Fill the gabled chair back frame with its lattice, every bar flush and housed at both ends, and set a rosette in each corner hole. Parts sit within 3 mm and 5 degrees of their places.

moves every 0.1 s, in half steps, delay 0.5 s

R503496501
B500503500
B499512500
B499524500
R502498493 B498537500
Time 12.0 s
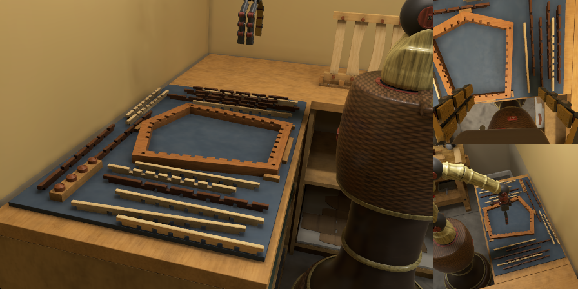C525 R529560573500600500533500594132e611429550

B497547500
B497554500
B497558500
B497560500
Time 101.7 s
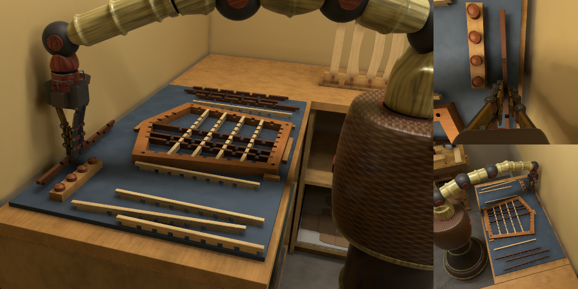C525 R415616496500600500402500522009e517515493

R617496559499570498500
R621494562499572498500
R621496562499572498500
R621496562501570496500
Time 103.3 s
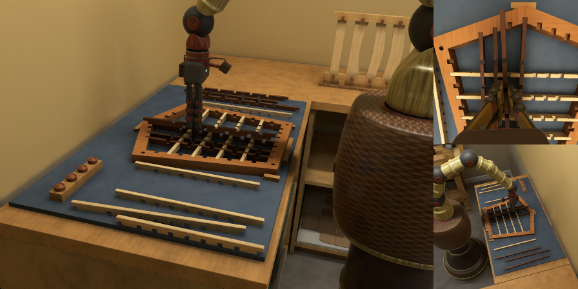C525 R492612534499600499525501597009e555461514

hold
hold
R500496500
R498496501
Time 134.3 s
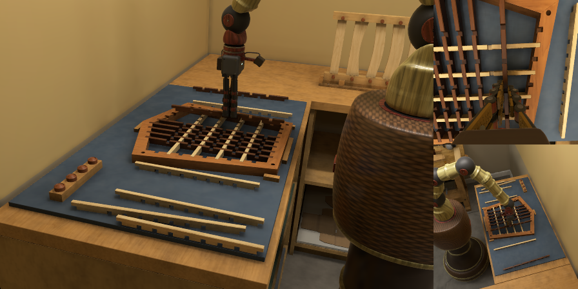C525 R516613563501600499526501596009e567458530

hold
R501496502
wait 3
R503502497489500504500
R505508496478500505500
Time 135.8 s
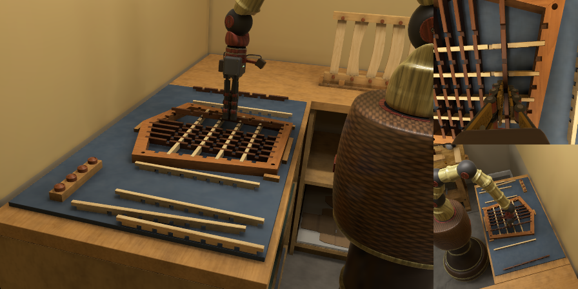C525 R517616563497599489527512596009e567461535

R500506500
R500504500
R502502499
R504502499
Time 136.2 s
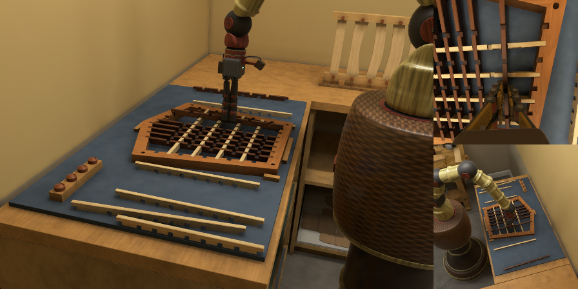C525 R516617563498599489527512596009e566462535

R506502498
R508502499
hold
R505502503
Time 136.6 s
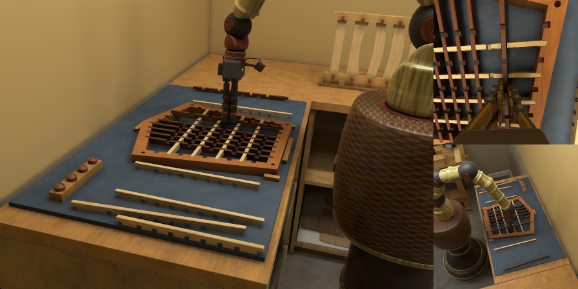C525 R516618563497599489527512596009e566463536

R504502505
R502502506
R502500506504500499500
R502500506508500498500
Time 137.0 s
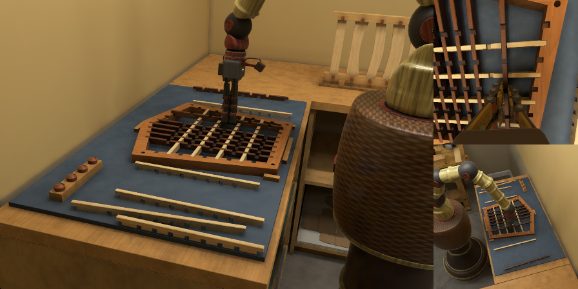C525 R517618563497599489527512596009e566462536

R501502504511500496500
R501504502513500496500
R500506500514500498500
R500504500510500499500
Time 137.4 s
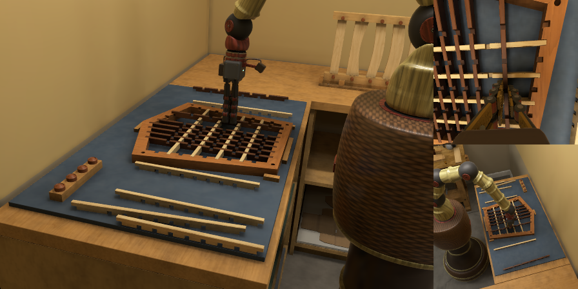C525 R517619564497599489527512596009e566463536

R502502499
hold
hold
R503496501
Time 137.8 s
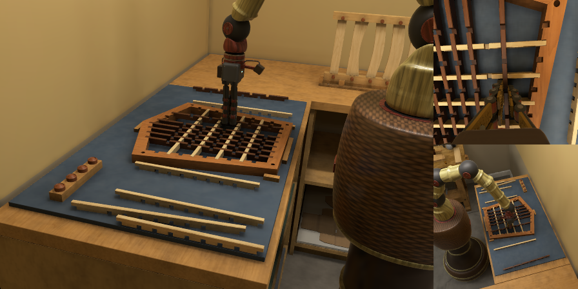C525 R516620563500600497527503596009e564463533

hold
hold
hold
R502498499500500500510
hold
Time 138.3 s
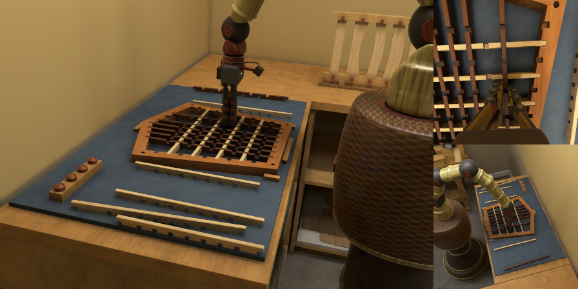C525 R516620563500600499527501596009e564463533

hold
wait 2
R502496499
R502492499
R502482499
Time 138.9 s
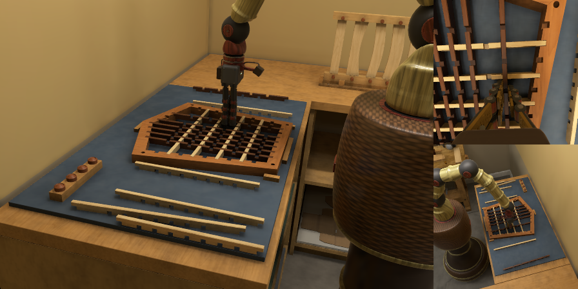C525 R516620564500600499527501596014e564463533

R503466503502502499500
R503448510502510499500
R503444522500524500500
R504458539500542500500
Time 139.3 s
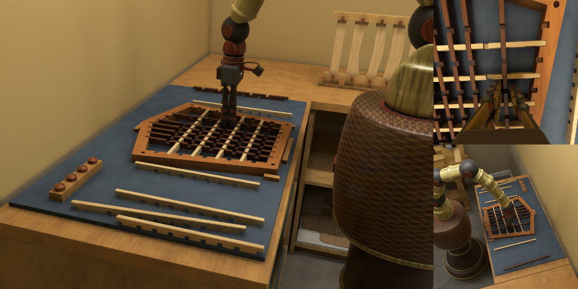C525 R516620564500600499527501596019e564463533

R506478553500554500500
R507492561500562500500
R505496563500564500500
R505498561500566500500
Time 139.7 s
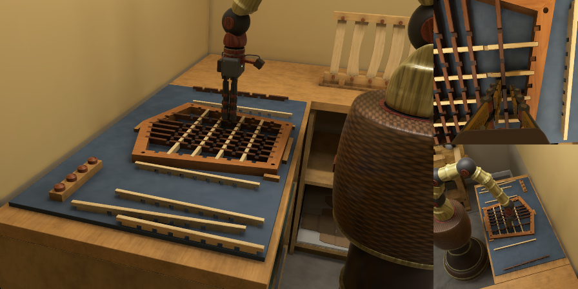C525 R517612566500600499534500594019e568457531

R507496561500566500500
R507498561500566500500
R507496561502566499500
R505498561502566499500
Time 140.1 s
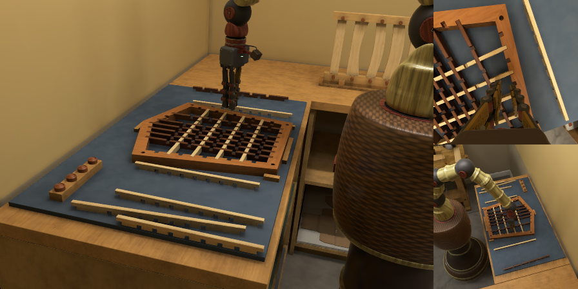C525 R517610577500600499569501573019e569458536

R504496560502564499500
R506498559500564500500
R506496559501564502500
R507496561503566501500
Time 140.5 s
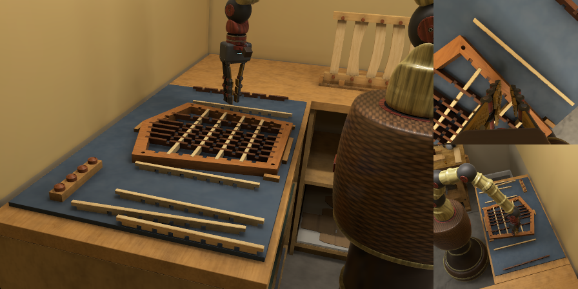C525 R519610590500600499594500534019e570462543

R507496561502566499500
R506496559502566499500
R504496560502566499500
R504496560502564499500
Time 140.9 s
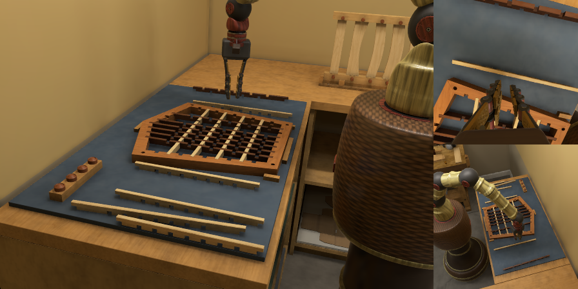C525 R519610602500600499599500489019e571465550

R507496561500564500500
R507496561501566502500
R507496561503566501500
R505496557502566499500
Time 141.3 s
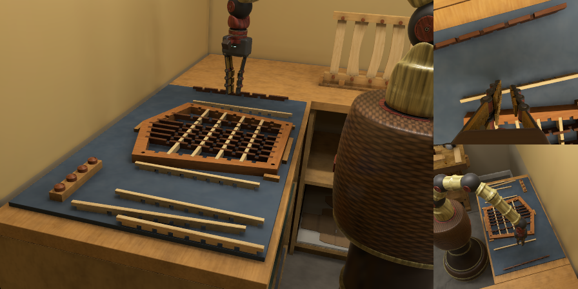C525 R520610615500600500584500446019e571469556

R504494560502564499500
R506496559500564500500
R506498559500564500500
R505500557502562499500
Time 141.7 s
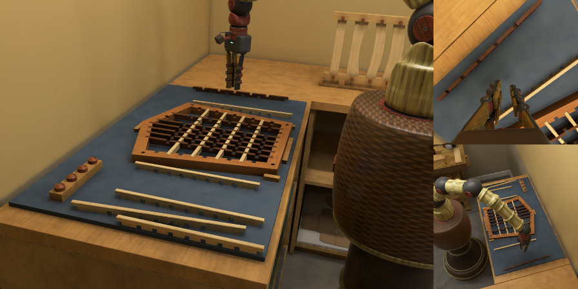C525 R522610628500600499551500414019e572475562

R505502549502554499500
R502502533503540501500
R504500520503524501500
hold
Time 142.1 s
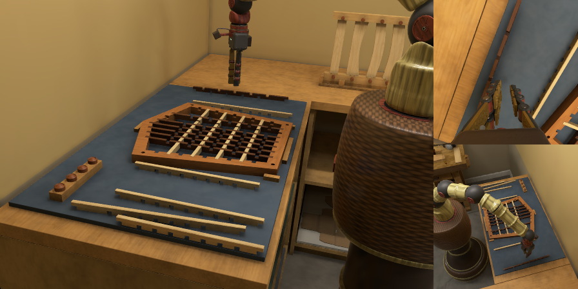C525 R522610640500600499509499400019e572481569

R502496499
R501496496500500500500
hold
hold
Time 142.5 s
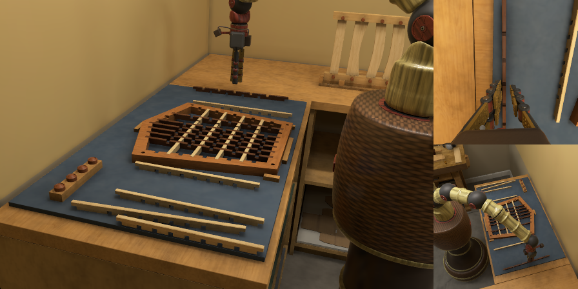C525 R523611648500600500479500402019e572486573

hold
R501496497
hold
hold
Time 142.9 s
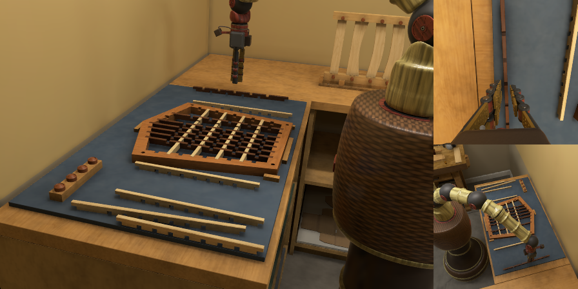C525 R523611648500600500478500402019e572486573

hold
R501506496
R501518496
R503528497
R502526499
R501524497
R501522496
R501522497
R502518499
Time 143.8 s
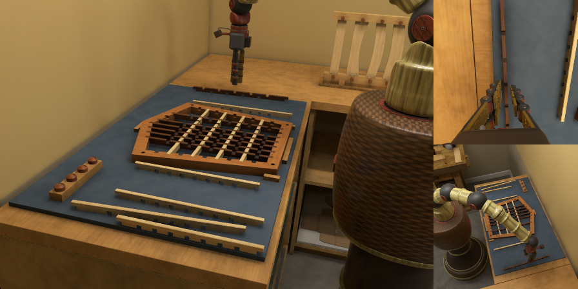C525 R523614648500600500478500402019e572489574

R501512497
R501502497
hold
hold
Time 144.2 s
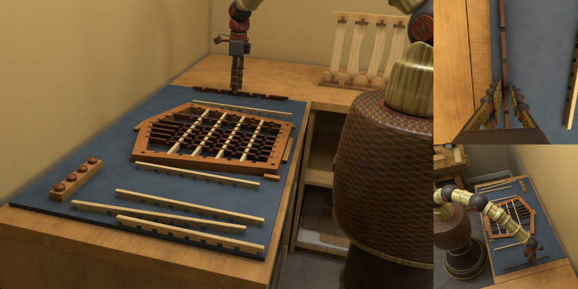C525 R523620648500600500478500402019e571492575

hold
R501496497500500500481
hold
hold
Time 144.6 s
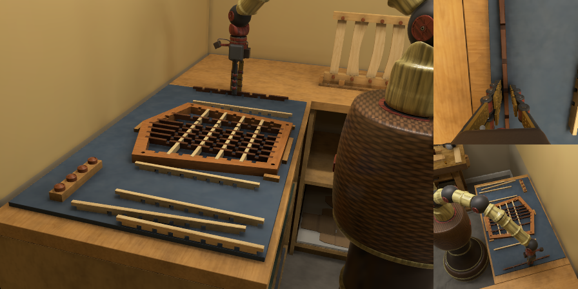C525 R523622648500600500478500402019e571493575

hold
hold
hold
hold
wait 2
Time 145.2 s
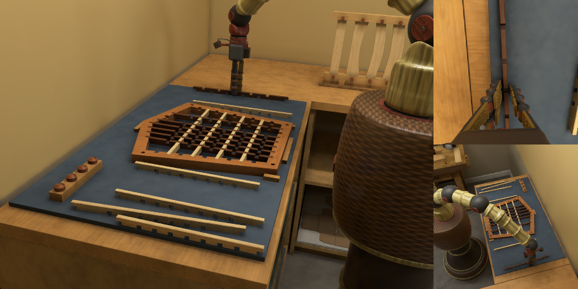C525 R523622648500600500478500402016e571493575

hold
R501494497
R501484497
R501468497
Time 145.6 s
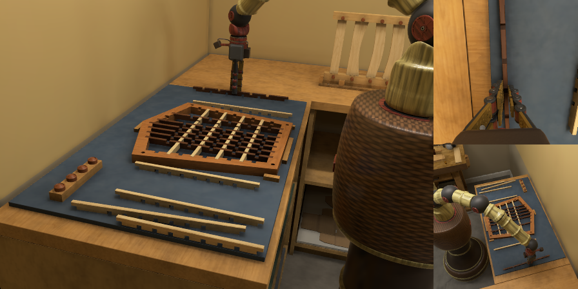C525 R523622648500600500478500402009e571493575

R502444493503496501500
R502430487500490500500
R500438473500476500500
R499460456499460498500
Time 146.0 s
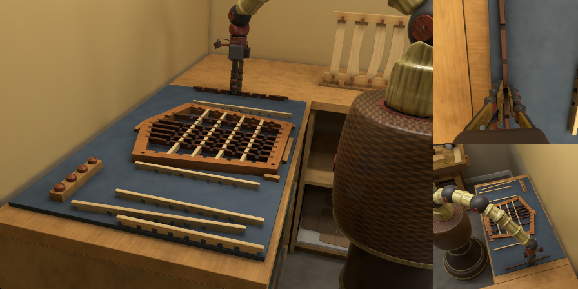C525 R523622648500600500478500402009e571493575

R495482439500446500500
R494490428500436500500
R494494422498430501500
R495494424497430499500
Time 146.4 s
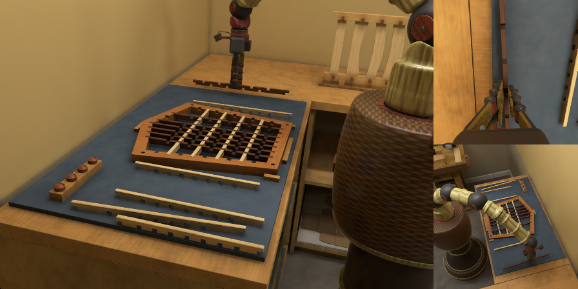C525 R523612647500600501482501402009e573484571

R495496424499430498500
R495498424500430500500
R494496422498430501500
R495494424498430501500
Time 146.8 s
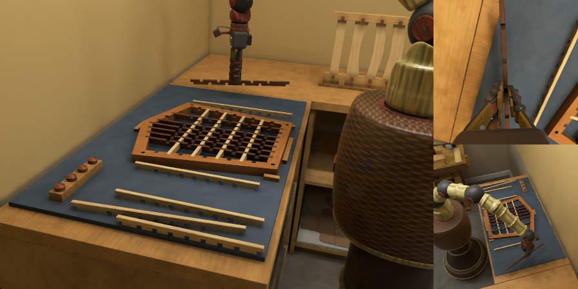C525 R522609635499600501522501402009e572476564

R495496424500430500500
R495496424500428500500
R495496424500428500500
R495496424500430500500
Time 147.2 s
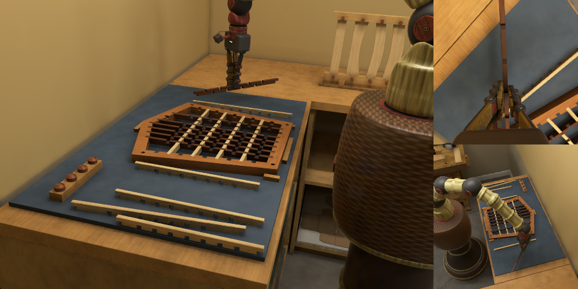C525 R520609620499600501565501424010e572470557

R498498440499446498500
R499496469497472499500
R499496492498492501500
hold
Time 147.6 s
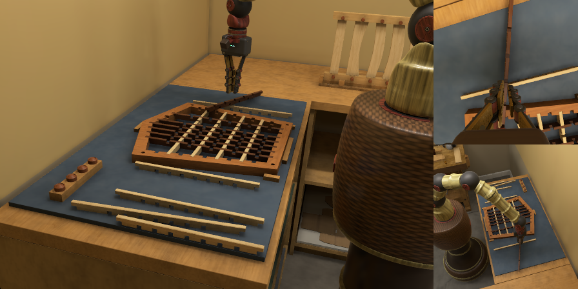C525 R519608605499600500594501465002e571464549

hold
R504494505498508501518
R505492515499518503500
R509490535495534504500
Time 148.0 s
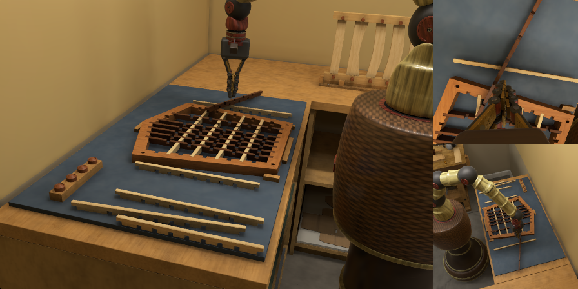C525 R518608596500600500600500495000e570463545

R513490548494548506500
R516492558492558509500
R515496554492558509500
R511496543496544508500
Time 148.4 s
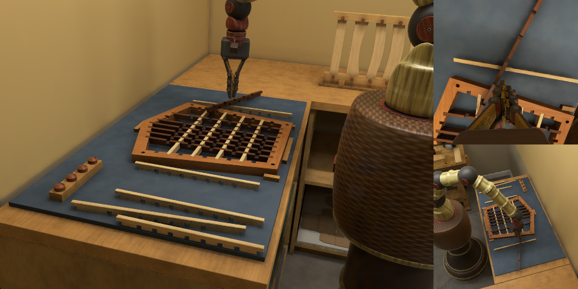C525 R518608597499600499600501492000e571463546

R508498525497528505500
R505496509
R503494501501504502500
hold
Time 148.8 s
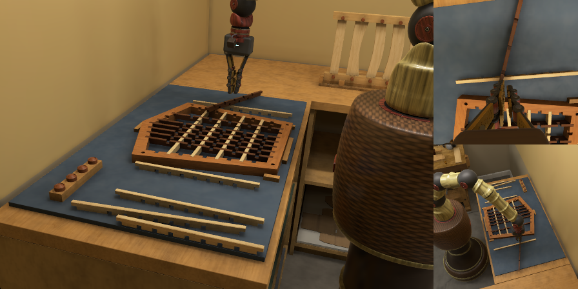C525 R521607607494600496591504459012e575465553

hold
hold
R499510498
R497520497
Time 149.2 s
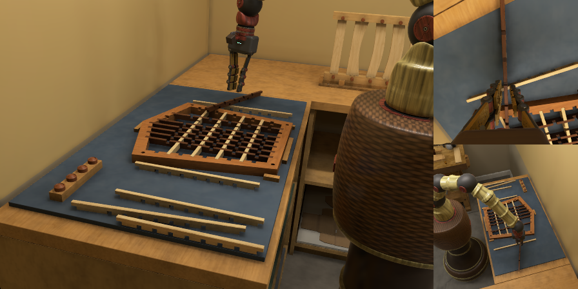C525 R522607612490599495583505444018e576465555

R497526497
R497522497502500499500
R499524496
R501522496
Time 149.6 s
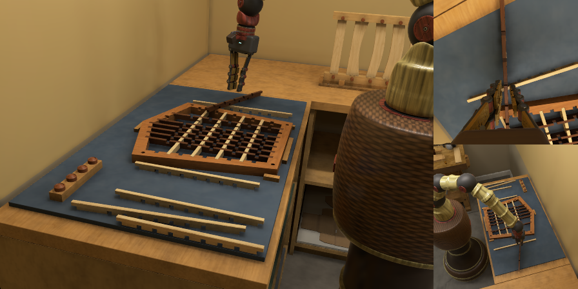C525 R522608612490599495582506444018e576466555

R499520496
R499516496
R499510498
hold
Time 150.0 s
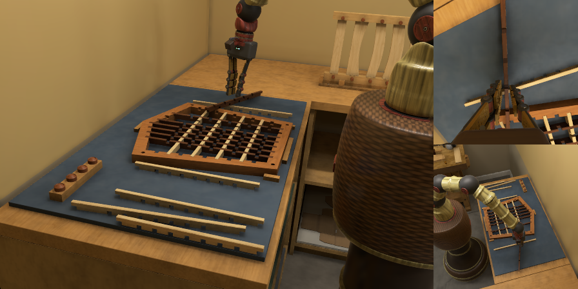C525 R521614612490599495583506444018e574469557

hold
hold
hold
R501496497500500500482
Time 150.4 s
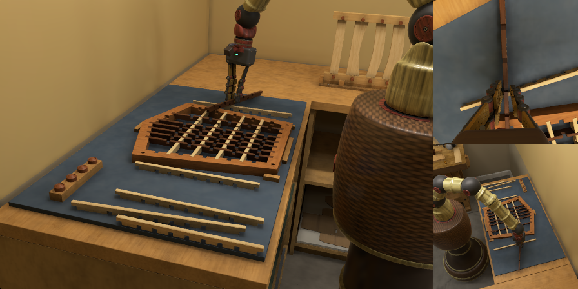C525 R521618611490599496583506444018e573472558

hold
hold
hold
hold
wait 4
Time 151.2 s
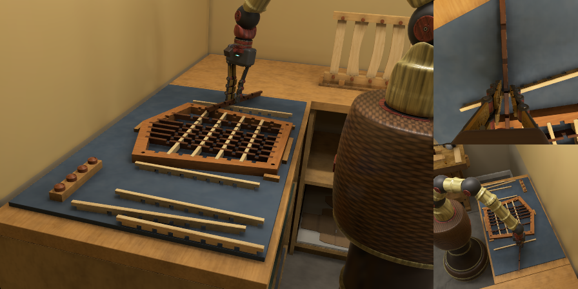C525 R521618612490599496583506444018e573472558

hold
R501488497
R501476497
R501460497
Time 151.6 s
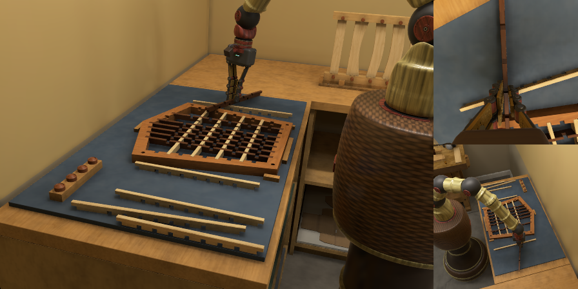C525 R521618612490599496583506444009e573472558

R501450496
R501454489500494500500
R499472477499480498500
R497490457501462497500
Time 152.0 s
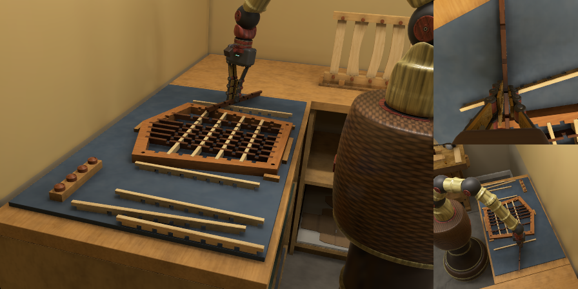C525 R521617612490599496583506444009e573471557

R493496439503444497500
R493496425503432497500
R494496420503426497500
R494496420503424497500
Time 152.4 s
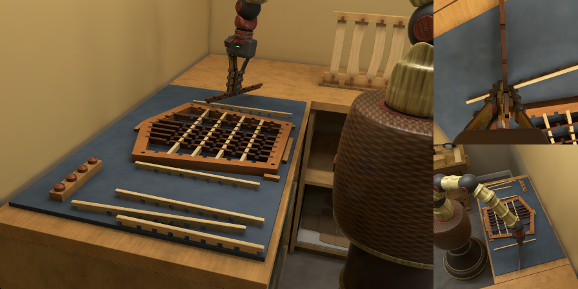C525 R521609610490599495584506446009e575466554

R494498420501424497500
R494498420501424497500
R492496421504424499500
R493496418504424499500
